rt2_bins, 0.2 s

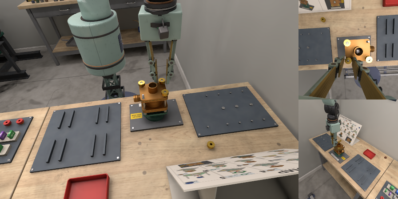R 317 -586 173, 0 0 -100, -98 20 0, 32. Camera 234 -1087 563, 4 70 -71, 99 -12 -7

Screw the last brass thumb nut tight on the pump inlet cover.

0 129 126 144 128 128 131 209
